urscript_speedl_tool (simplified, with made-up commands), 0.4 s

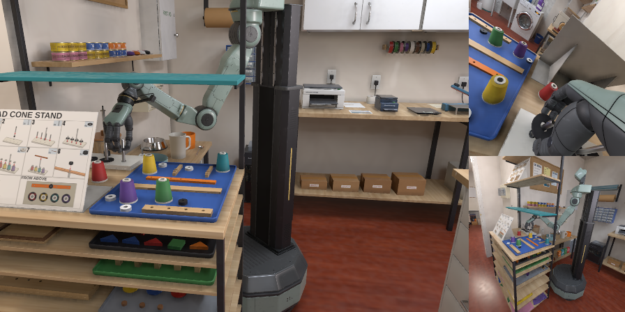R -433 383 1315, 0 100 -1, -35 -1 -94, 48, tips 19 21 149, 31 89 150, 8 89 150, -14 50 72. Base. Camera 1327, 0 31 95, 100 0 0

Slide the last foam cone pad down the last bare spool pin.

speedl(in_tool([0.000, 0.001, 0.091, 0.00, 0.00, 0.00]), a=5)
rq_move(180)
set_thumb([0.000, 0.000, 0.000])
set_index([0.000, 0.000, 0.000])
set_middle([0.000, 0.000, 0.000])
set_ring([0.000, 0.000, 0.000])
set_base([0.000, 0.000, 0.000])
